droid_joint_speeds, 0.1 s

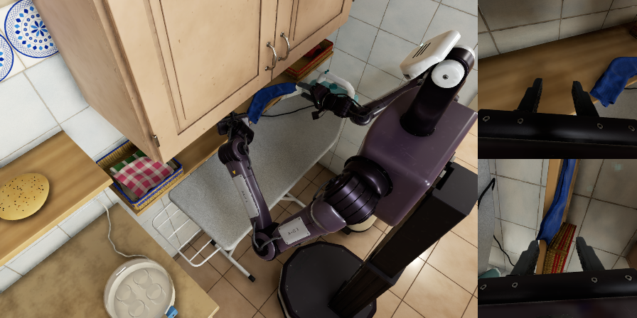R joints 26 67 -77 122 57 -43 -63, 531 -271 1164, 96 -12 -25, 27 27 92, 55. L joints 22 25 -14 109 -50 -43 -125, 618 94 1229, 75 -43 -50, -50 -87 0, 44. Torso joints 944. Base. Camera -3 674 2140, 41 -42 -81, -73 -68 -2

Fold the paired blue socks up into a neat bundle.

[-0.11, -0.14, 0.02, -0.07, 0.29, 0.05, 0.36, 0.50, 0.00, 0.00, 0.00, 0.00, 0.01, 0.00, 0.00, 0.60, 0.001, 0.000, 0.000, 0.00]
